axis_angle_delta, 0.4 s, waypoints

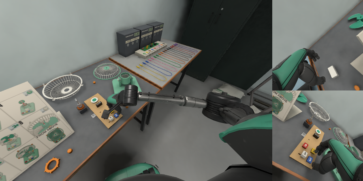R 424 -19 67, 0 0 -100, 86 51 0, 30, tips 15 24 124, 24 70 125, 6 69 126, -10 40 66, -22 39 60. L 296 760 165, 0 0 -100, -92 -40 0, 62, tips 15 -8 124, 24 -86 126, 6 -85 125, -10 -40 66, -21 -40 59. Base. Camera 120 -26 530, 65 -23 -72, -30 -95 3

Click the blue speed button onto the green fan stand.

right position: -0.7 0.2 -3.2; rotation: -0.02 -0.33 -0.94 0.2; gripper: 3.1; thumb: 0.0 0.0 0.0; index: 0.0 0.0 0.0; ring: 0.0 0.0 0.0; little: 0.0 0.0 0.0
left position: 0.0 0.0 0.0; gripper: 6.2; thumb: 0.0 0.0 0.0; index: 0.0 0.0 0.0; middle: 0.0 0.0 0.0; ring: 0.0 0.0 0.0; little: 0.0 0.0 0.0
base: 0.0 0.0 0.0
